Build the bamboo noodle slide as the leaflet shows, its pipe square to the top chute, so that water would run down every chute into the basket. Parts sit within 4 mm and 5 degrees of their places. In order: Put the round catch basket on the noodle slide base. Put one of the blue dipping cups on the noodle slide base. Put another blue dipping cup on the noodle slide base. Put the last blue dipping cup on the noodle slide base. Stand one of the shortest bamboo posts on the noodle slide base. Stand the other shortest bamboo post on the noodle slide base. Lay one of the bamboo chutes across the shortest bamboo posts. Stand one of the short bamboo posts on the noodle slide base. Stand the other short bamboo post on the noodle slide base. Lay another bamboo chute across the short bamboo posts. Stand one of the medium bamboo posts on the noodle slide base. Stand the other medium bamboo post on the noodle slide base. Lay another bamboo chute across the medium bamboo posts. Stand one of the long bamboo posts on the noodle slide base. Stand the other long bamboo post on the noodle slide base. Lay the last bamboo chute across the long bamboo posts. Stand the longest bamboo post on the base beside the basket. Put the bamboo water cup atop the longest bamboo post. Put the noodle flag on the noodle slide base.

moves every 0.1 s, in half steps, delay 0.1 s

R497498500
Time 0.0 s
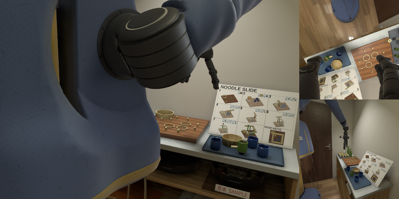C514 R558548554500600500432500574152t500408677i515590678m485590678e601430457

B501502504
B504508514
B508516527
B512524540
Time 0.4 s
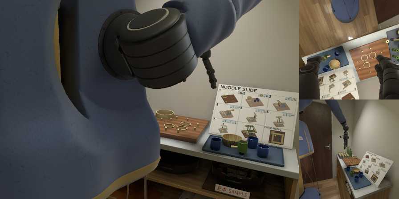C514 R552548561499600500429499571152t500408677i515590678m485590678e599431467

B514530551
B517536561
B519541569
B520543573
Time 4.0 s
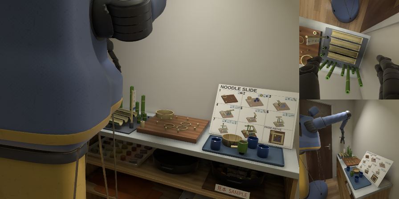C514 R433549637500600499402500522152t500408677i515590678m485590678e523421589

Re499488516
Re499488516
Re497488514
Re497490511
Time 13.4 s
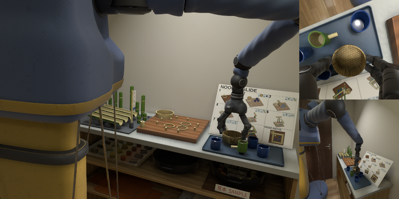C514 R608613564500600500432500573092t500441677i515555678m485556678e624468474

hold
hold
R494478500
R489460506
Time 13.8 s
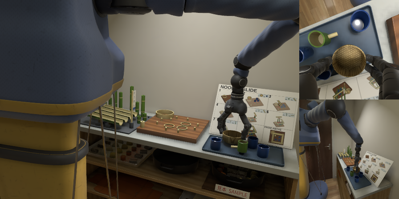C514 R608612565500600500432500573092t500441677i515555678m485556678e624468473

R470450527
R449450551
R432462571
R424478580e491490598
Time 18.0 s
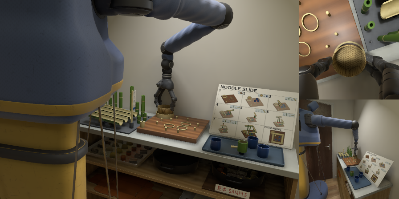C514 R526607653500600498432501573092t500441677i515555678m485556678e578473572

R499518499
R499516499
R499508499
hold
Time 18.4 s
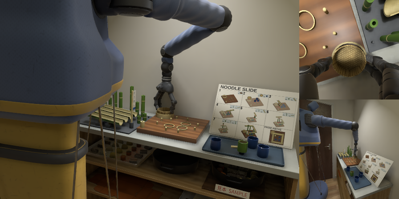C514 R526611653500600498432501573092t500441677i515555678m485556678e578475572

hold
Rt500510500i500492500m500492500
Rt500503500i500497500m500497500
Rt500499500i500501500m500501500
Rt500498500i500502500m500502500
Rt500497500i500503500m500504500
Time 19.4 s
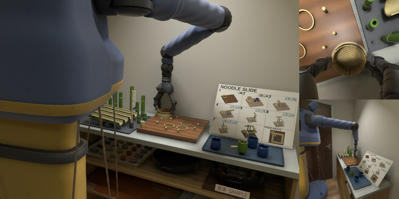C514 R526611653500600498432501573107t500433677i515563678m485564678e578475572

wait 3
R497494497
R497480497e500490500
R500462494e504480499
R513448473e527474476
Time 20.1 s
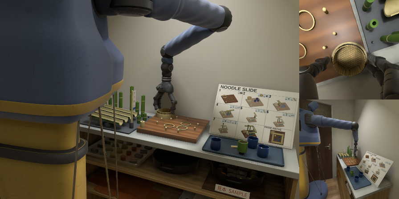C514 R526609653500600499432501573109t500433677i515564678m485565678e578472571

R527446445t500507500i500496500m500496500e548472455
R542464421t500515500i500488500m500488500
R549484408t500513500m500488500
R552498399t500507500i500488500m500488500e566494419
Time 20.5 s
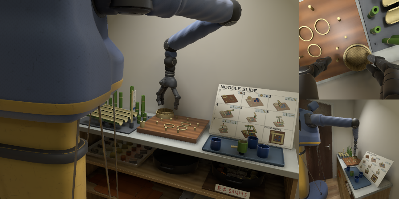C514 R533600641500600499432501573092t500443677i515557678m485558678e591467558

R552500399500500500500t500502500i500488500m500488500e562494421
R550500401t500502500i500488500m500488500e559498418
R550496401t500505500i500495500m500495500e558500411
R552500399t500506500i500499500m500499500e553502409
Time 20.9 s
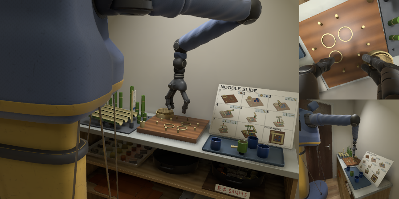C514 R545601619500600500432500573073t500448677i515544678m485544678e605466539

R553498401t500504500i500497500m500497500e551500404
R552500399t500503500i500497500m500497500e546502402
R552500399t500505500e542502401
R550502401t500502500e539504395
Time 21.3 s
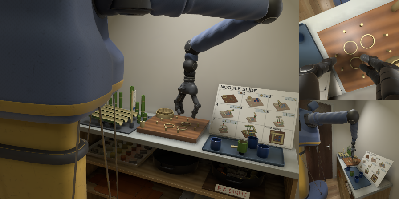C514 R557601598500600500432500573066t500453677i515541678m485541678e615466518

R552500399t500507499i500495499m500495499e536502390
R553498401t500502500i500498500m500498500
R552500399i500501500m500501500
R552500399
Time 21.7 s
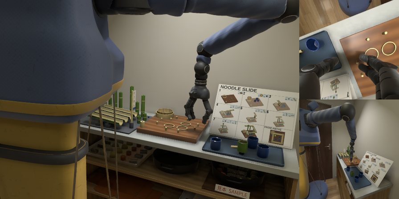C514 R569602576500600500432500573058t500458677i515539678m485539678e622466493

R550498401500500500500
R549500405
R546502411
R532512436
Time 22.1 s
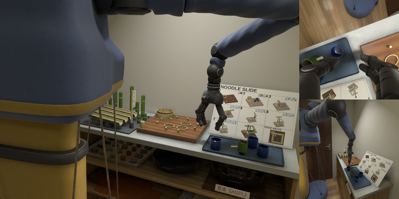C514 R580602556500600500432500573060t500457677i515541678m485541678e624468467

R517522466
R504520490
R499514499
R497508500
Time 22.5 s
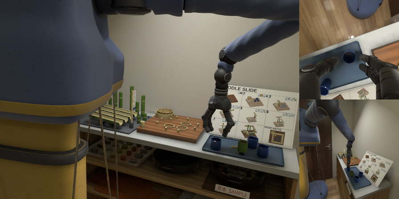C514 R584606549500600500432500573060t500457677i515541678m485541678e624469463

R497502497
R497498497
hold
hold
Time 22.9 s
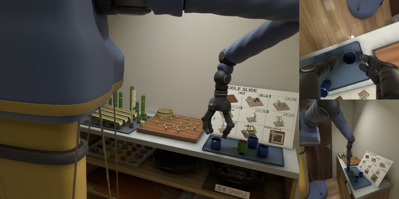C514 R584607549500600500432500573060t500457677i515541678m485541678e624469463

hold
hold
R500510500
R501524499
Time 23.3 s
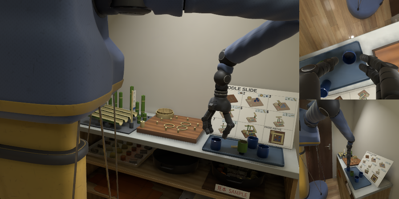C514 R584608549500600500432500573060t500457677i515541678m485541678e624469464

R499536499
R499538499e500506520
R499532499e500504517
R499518499e500502508
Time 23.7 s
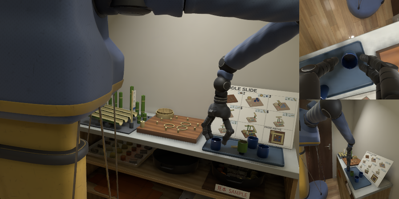C514 R584617550500600499432500573060t500457677i515541678m485541678e624470468

R497506497
hold
hold
Rt500505500i500496500m500496500
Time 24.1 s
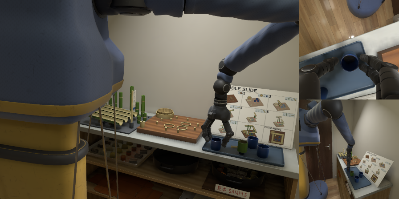C514 R584618549500600500432500573060t500457677i515541678m485541678e624471469

Ri500495500m500495500
Rt500506500i500495500
Rt500506500i500495500m500495500
Rt500506500i500495500m500495500
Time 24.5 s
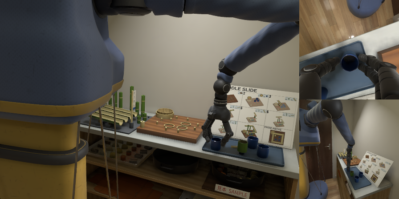C514 R584618549500600500432500573049t500464677i515535678m485536678e624471469

Rt500506500i500495500m500495500
Rt500502500i500495500m500495500
Rt500504499i500498500m500498500
Rt500509497i500495498m500495498
Rt500515495i500491497m500491497
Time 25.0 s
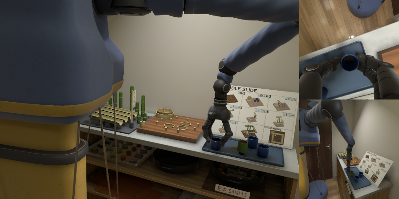C514 R584618549500600500432500573042t500467677i515532678m485532678e624471469

Rt500515495i500490497m500490497
R499488499t500514496i500489498m500489498
R497478500
R496472499
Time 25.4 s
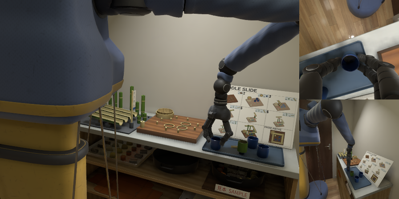C514 R584616549500600500432500573041t500469676i515532678m485532678e624470468

R497474497i500489497
R497482500
hold
hold
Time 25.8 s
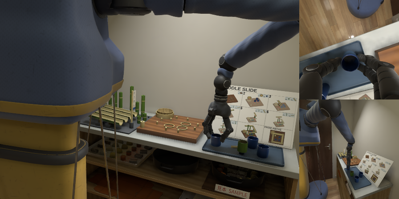C514 R584613549500600500432500573041t500469676i515532678m485532678e624470466

hold
R494484503
R487470510
R466466531
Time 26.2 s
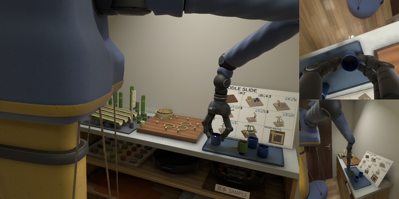C514 R583610551500600500432500573041t500469676i515532678m485532678e624469467

R444472554
R432480571e498494593
R428486575e493492603
R427486577501502501500e485492606
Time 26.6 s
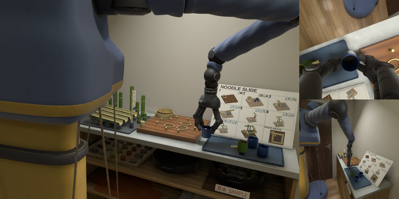C514 R570606564500600500432500573041t500469676i515532678m485532678e623468486

R427486574
R428486572
R427486574
R425488575
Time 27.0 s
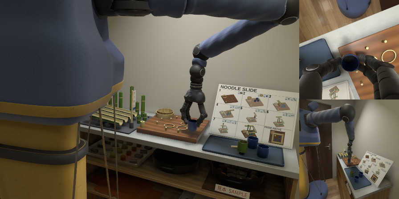C514 R555604581499600500433499574041t500469676i515532678m485532678e618467508

R425488575
R425488575501500501500e462498592
R428486575e459498589
R432490568e461502579
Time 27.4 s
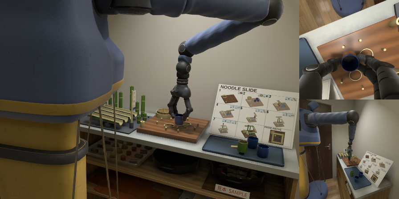C514 R539602598499600500433499574041t500469676i515532678m485532678e609467530

R442496555e465508567
R462502538e475506543
R484520513501500501500e489516517
R496516504e497512503
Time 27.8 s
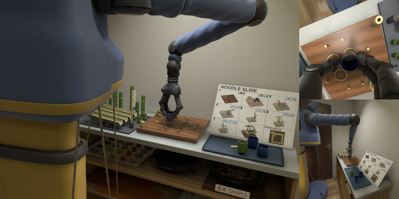C514 R531604606498600500433499574041t500469676i515532678m485532678e604468541

R499514496
R499502499
R497502497
R497500500
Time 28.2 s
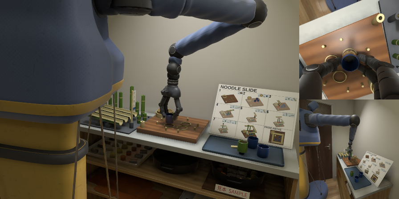C514 R531606606498600501433498574041t500469676i515532678m485532678e604470541

hold
hold
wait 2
R497504497500500497500
R497510497
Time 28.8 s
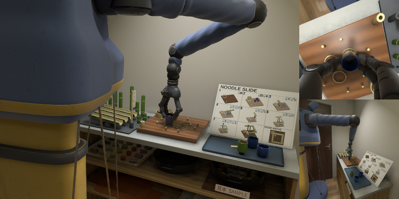C514 R531607606498600501433498574041t500469676i515532678m485532678e603470541

R499510499501500499500
R499506499
R497506497
R497506497
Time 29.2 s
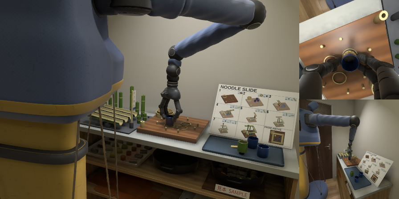C514 R531609606499600501433498574041t500469676i515532678m485532678e603472541

R497508500
R497506500
hold
R497498497
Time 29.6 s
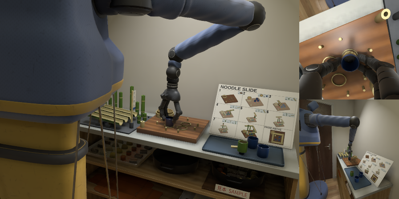C514 R531611606499600501433498574041t500469676i515532678m485532678e603473542

hold
hold
Rt500510498i500491498m500492498
Rt500503499i500497499m500497499
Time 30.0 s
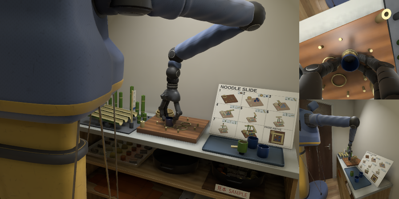C514 R531612606499600501433498574041t500469676i515532678m485532678e603473542

Rt500499500i500501500m500501500
Rt500498500i500502500m500502500
Rt500497500i500503500m500503500
Rt500496500i500504500m500504500
Rt500493500i500507500m500507500
Ri500504500m500505500
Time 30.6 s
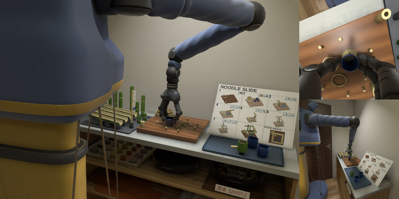C514 R531611606499600501433498574050t500464677i515536678m485536678e603473542

hold
hold
R499494499
R499480499
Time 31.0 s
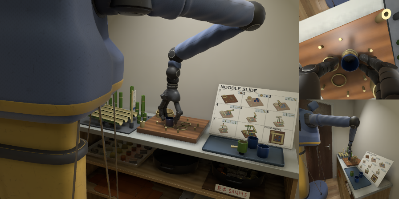C514 R531611606499600501433498574058t500459676i515539678m485540678e603473542

R499462499
R508438494500496500500e513464482
R525426486500492500500t500499500i500502500m500501500
R555440470499484499500
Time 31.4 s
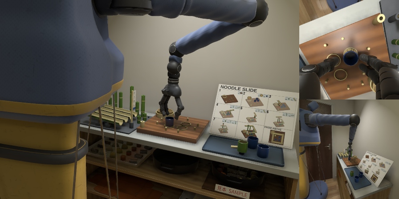C514 R534600605499600502430498572058t500459676i515540678m485540678e606466537

R583470456499478499500i500501500
R597492450497474500500t500499500e545492406
R599500452500472500500e539492406
R597504453499474499500
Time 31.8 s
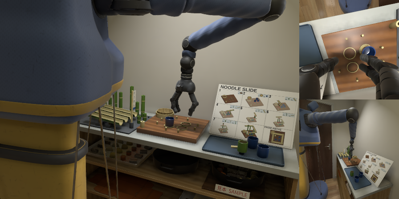C514 R554597595499600501418498558060t500458676i515541678m485541678e615463518

R596504452499474499500
R596504452499472499500e527500414
R599504449499472499500e524498414
R599504452500474497500e519500418
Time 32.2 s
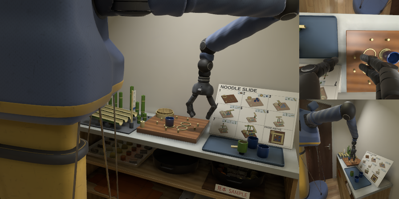C514 R575598585499600500408499540060t500458676i515541678m485541678e621463499

R596506452500474497500e515504422
R597504453500474497500e514506424
R597502453500472500500e510506425
R597504450499472499500
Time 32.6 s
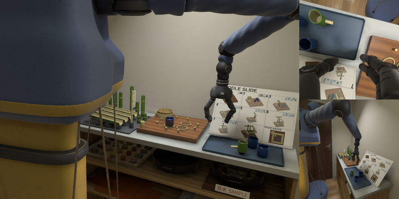C514 R597600575499600500402499521060t500458676i515541678m485541678e623463482

R596504452500474497500
R595502453500474497500
R596502452500474497500
R593504452500474497500
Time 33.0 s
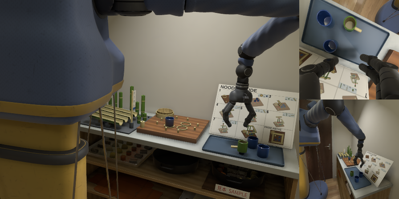C514 R618601565499600500400499501060t500458676i515541678m485541678e624465468

R585506457500476497500
R556514471500484497500
R525522486
R506520494500498500500
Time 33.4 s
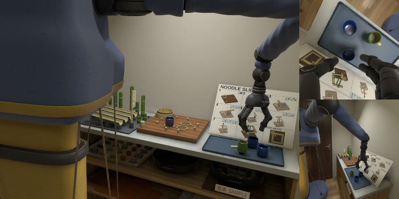C514 R632605559500600500401500489060t500458676i515541678m485541678e624467463

R500512497
R497506497
R496504499
hold
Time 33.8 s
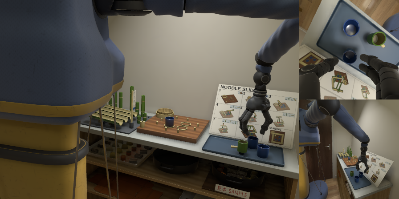C514 R632608558500600500401499488060t500458676i515541678m485541678e624467464

hold
hold
R497510497
R497524497
R499534499
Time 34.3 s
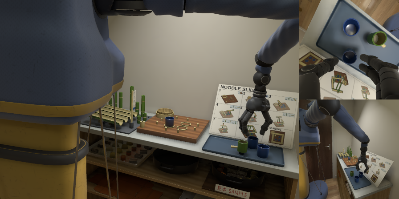C514 R632610558500600500401500488060t500458676i515541678m485541678e624468465

R499538499
R499532499
R497520497
R497506497501500499500
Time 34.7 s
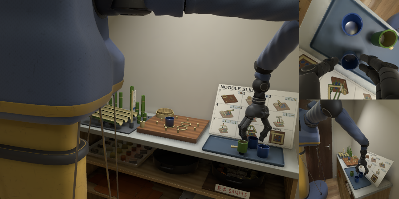C514 R632618558499600499401499488060t500458676i515541678m485541678e624469468

hold
hold
Rt500504500i500496500m500496500
Rt500505500i500495500m500495500
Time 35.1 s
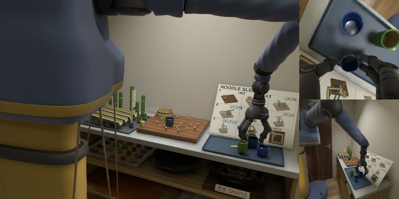C514 R632618558500600500401500488060t500458676i515540678m485541678e624470468

Rt500505500i500495500m500495500
Rt500505500i500495500m500495500
Rt500505500i500495500m500495500
Rt500505500i500495500m500495500
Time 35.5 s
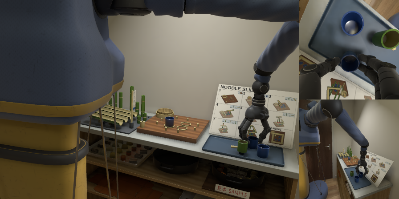C514 R632618558500600500401500488048t500464677i515534678m485535678e624470468

Rt500505500i500495500m500495500
Rt500501500i500499500m500499500
Rt500505499i500496499m500496499
Rt500511497i500492498m500493498
Rt500515496i500489497m500489497
R497488500
R497478500t500514496i500488497m500489497
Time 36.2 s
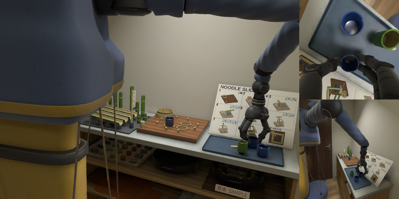C514 R632618558500600500401500488041t500468676i515532678m485531678e624469468

R497472500
R497472497
R497482497
hold
